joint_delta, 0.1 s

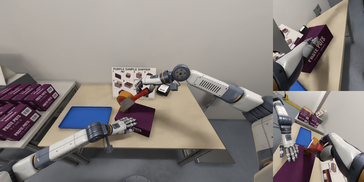R joints 76 47 -72 109 103 -47 -17, 500 -30 326, 1 34 -94, 29 90 33, 19, tips 16 35 123, 21 68 125, 4 68 125, -13 61 122, -28 63 109. L joints 16 49 -53 126 34 -49 10, 384 86 70, 8 -11 -99, -60 78 -14, 34, tips 55 -104 74, 27 -147 93, 4 -158 95, -18 -148 94, -40 -123 85. Torso joints 750. Base. Head 0 43. Camera 130 2 687, 73 0 -68, 0 -100 0

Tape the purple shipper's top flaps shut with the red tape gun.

R477556521520543477448485t504529488i499477492m500483494r500500500l500500500 L509489491486507479497486t501500499i499504504m501506508r501503504l500500500 T499 B500500500 E501500
